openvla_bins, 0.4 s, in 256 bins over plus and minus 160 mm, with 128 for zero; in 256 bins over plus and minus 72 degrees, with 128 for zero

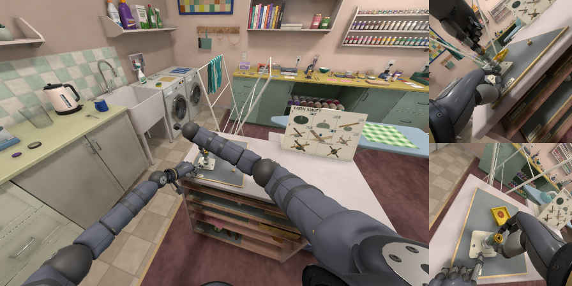R -46 43 750, -1 77 64, 55 -53 64, 12, tips 14 28 124, 15 65 125, 6 45 63, -9 41 57, -22 41 51. L -112 173 770, 25 51 83, -56 77 -31, 0, tips 33 -78 95, 29 -110 121, 6 -40 64, -9 -37 59, -22 -37 54. Base. Head -17 40. Camera 629, 0 -77 -64

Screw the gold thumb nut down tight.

128 128 128 128 93 100 42 129 125 128 128 131 128 128 128 128 128 128 128 128 128 128 128 128 128 128 128 128 0 128 128 128 128 128 129 128 128 128 128 128 128 128 128 128 128 128 128 128 128
